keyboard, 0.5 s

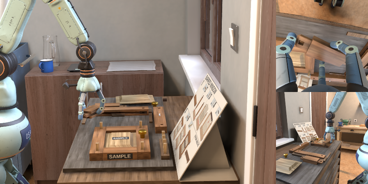R -213 564 1805, 0 100 -1, 36 1 93, 84, tips 0 -82 146, 29 17 147, -30 17 147. Base. Camera 672, -1 26 97, 100 2 0

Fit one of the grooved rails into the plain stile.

> a10 f36 w71 q18 x15
